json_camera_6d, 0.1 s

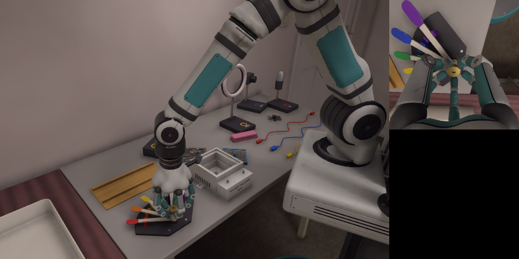R -59 218 776, 0 89 46, -18 45 -87, 33, tips 0 -24 146, 23 -8 146, 14 20 146, -14 20 147, -24 -7 146. Base. Camera 611, 0 -89 -46
{"arm": {"position": [-0.059, 0.218, 0.776], "rotation": [0.984, 0.079, -0.161, -0.179, 0.453, -0.874], "gripper": 0.033, "thumb": [0.000, -0.024, 0.146], "index": [0.023, -0.008, 0.146], "middle": [0.014, 0.020, 0.146], "ring": [-0.014, 0.020, 0.147], "little": [-0.024, -0.007, 0.146]}, "base": [0.000, 0.000, 0.000]}

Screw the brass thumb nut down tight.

{"arm": {"position": [-0.060, 0.218, 0.776], "rotation": [0.961, -0.127, 0.244, 0.275, 0.441, -0.854], "gripper": 0.033, "thumb": [0.000, -0.024, 0.146], "index": [0.023, -0.008, 0.147], "middle": [0.014, 0.020, 0.146], "ring": [-0.014, 0.020, 0.147], "little": [-0.023, -0.007, 0.146]}, "base": [0.000, 0.000, 0.000]}
